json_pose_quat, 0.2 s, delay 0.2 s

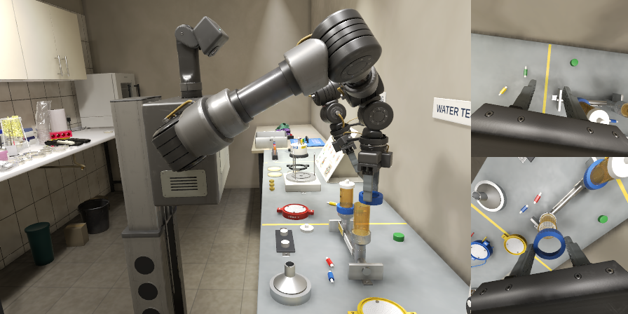R 533 -120 232, 0 0 -100, 53 85 0, 58. L 587 177 222, 40 -6 -92, -16 -99 0, 52. Base. Camera 234 -935 541, -7 97 -23, 100 6 -6
{"right": {"position": [0.533, -0.120, 0.232], "rotation": [0.001, -0.276, -0.961, 0.000], "gripper": 0.058}, "left": {"position": [0.587, 0.177, 0.222], "rotation": [0.015, 0.976, -0.077, 0.205], "gripper": 0.052}, "base": [0.000, 0.000, 0.000]}

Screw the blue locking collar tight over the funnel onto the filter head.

{"right": {"position": [0.517, -0.110, 0.213], "gripper": 0.048}}
